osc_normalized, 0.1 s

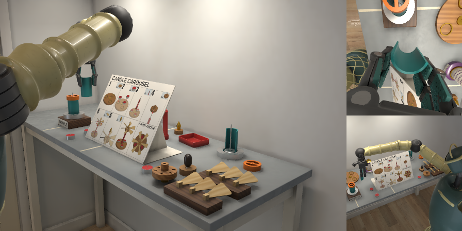R 816 281 1087, 0 0 -100, 82 -57 0, 50. Camera -296 -882 1317, 82 52 -24, 53 -85 0

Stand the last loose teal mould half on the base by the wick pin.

[0.000, -0.078, 0.155, 0.001, -0.002, -0.058, 0.26]
